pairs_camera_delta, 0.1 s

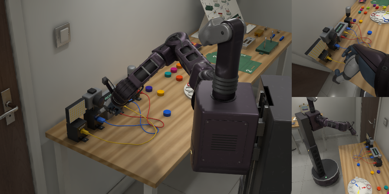R -168 58 1684, -71 60 36, 35 -13 93, 28, tips 13 11 91, 13 67 92, 5 36 62, -8 34 55, -18 33 50. Base. Camera 1128, 2 -85 -52

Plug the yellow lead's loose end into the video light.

done
